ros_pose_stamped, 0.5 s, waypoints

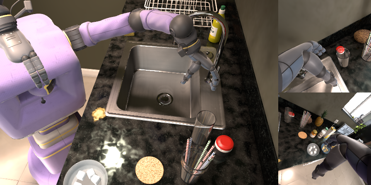R 449 8 1283, 0 0 -100, 100 0 0, 83, tips 17 -11 104, 26 92 107, 7 92 107. L 666 446 1137, 14 -27 -95, -69 -71 10, 83, tips 17 11 104, 26 -92 106, 7 -92 106. Camera 974 -29 1700, -53 39 -75, 60 80 -1
right_pose: {position: {x: 0.4492, y: 0.0083, z: 1.2834}, orientation: {x: -0.707, y: -0.707, z: 0.001, w: 0.000}}
right_gripper: {position: 0.0826}
right_thumb: {thumb_x: 0.0167, thumb_y: -0.0108, thumb_z: 0.1042}
right_index: {index_x: 0.0263, index_y: 0.0917, index_z: 0.1066}
right_middle: {middle_x: 0.0072, middle_y: 0.0917, middle_z: 0.1066}
left_pose: {position: {x: 0.6660, y: 0.4464, z: 1.1373}, orientation: {x: 0.918, y: -0.364, z: 0.118, w: 0.100}}
left_gripper: {position: 0.0826}
left_thumb: {thumb_x: 0.0168, thumb_y: 0.0108, thumb_z: 0.1042}
left_index: {index_x: 0.0263, index_y: -0.0921, index_z: 0.1065}
left_middle: {middle_x: 0.0072, middle_y: -0.0921, middle_z: 0.1065}

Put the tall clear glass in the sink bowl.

right_pose: {position: {x: 0.4493, y: 0.0079, z: 1.2833}, orientation: {x: -0.707, y: -0.707, z: 0.001, w: 0.000}}
left_pose: {position: {x: 0.7512, y: 0.4169, z: 1.0969}, orientation: {x: 0.946, y: -0.275, z: 0.137, w: 0.099}}
left_index: {index_x: 0.0263, index_y: -0.0918, index_z: 0.1066}
left_middle: {middle_x: 0.0072, middle_y: -0.0918, middle_z: 0.1066}
